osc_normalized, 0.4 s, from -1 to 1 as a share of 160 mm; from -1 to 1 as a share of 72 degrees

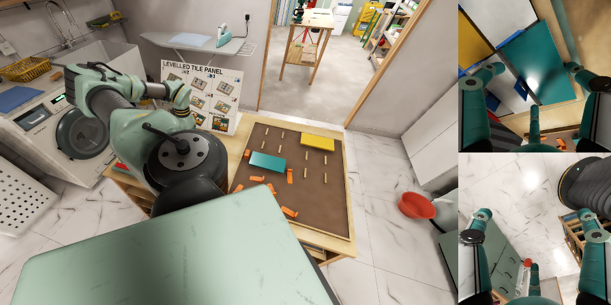R 345 -476 268, 0 0 -100, 0 100 0, 142, tips 0 -82 147, 71 41 147, -71 41 147. L 53 667 49, -6 -8 -100, 61 79 -10, 108, tips 0 63 147, 54 -31 147, -53 -31 147. Base. Head 71 50. Camera 48 74 642, 21 61 -76, 95 -33 0

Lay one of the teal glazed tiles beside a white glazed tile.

[-0.002, -0.001, 0.000, 0.000, 0.000, 0.000, -1.00, 0.000, 0.000, 0.000, 0.000, 0.000, 0.000, 0.000, 0.000, 0.000, -0.026, -0.032, -0.003, 0.000, 0.000, 0.000, -0.52, 0.000, 0.000, 0.000, 0.000, 0.000, 0.000, 0.000, 0.000, 0.000, 0.000, 0.000, 0.000, 0.000, 0.000]
